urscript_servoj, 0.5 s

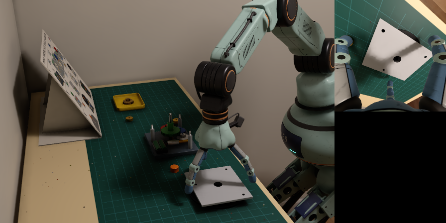R joints -41 42 63 -8 68 -46, 460 406 39, -1 -1 -100, 1 100 -1, 142, tips 0 -91 141, 79 46 141, -79 46 141. Torso joints 187. Base. Camera 779 1306 621, -20 -90 -40, -97 23 -3
servoj([-0.7131, 0.7395, 1.0916, -0.1310, 1.1835, -0.8100])
rq_move(0)
set_thumb([0.000, -0.091, 0.141])
set_index([0.079, 0.046, 0.141])
set_middle([-0.079, 0.046, 0.141])
set_torso([0.187])
set_base([0.000, 0.000, 0.0000])

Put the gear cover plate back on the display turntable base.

servoj([-0.7100, 0.7558, 1.1065, -0.1324, 1.1516, -0.8086])
set_thumb([0.000, -0.085, 0.146])
set_index([0.072, 0.042, 0.146])
set_middle([-0.071, 0.041, 0.147])
